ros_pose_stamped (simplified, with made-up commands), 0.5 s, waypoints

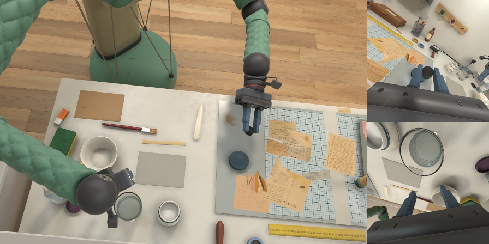R 714 -521 114, -23 32 -92, -30 -92 -25, 60. L 844 -108 119, 66 -70 -26, -60 -71 36, 27. Camera 962 -574 1020, -27 32 -91, 65 76 7
right_pose: {position: {x: 0.7144, y: -0.5213, z: 0.1141}, orientation: {x: -0.970, y: 0.134, z: 0.139, w: 0.147}}
right_gripper: {position: 0.0597}
left_pose: {position: {x: 0.8437, y: -0.1078, z: 0.1191}, orientation: {x: 0.777, y: -0.169, z: 0.502, w: 0.341}}
left_gripper: {position: 0.0269}

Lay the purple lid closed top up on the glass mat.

right_pose: {position: {x: 0.6753, y: -0.6336, z: 0.0683}, orientation: {x: -0.985, y: -0.006, z: 0.172, w: 0.028}}
right_gripper: {position: 0.0627}
left_pose: {position: {x: 0.8491, y: -0.0945, z: 0.0723}, orientation: {x: 0.831, y: -0.253, z: 0.454, w: 0.197}}
left_gripper: {position: 0.0236}
